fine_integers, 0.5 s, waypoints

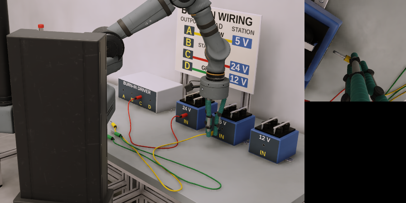R 331 -402 59, 0 0 -100, -81 -59 0, 18. Base. Camera -1165 -373 714, 93 12 -35, 13 -99 3
33071,-40211,5870,-27995,14209,99,1789,0,0,0

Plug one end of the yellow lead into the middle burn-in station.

34781,-41772,5922,-28086,14000,74,33,-3,3,1
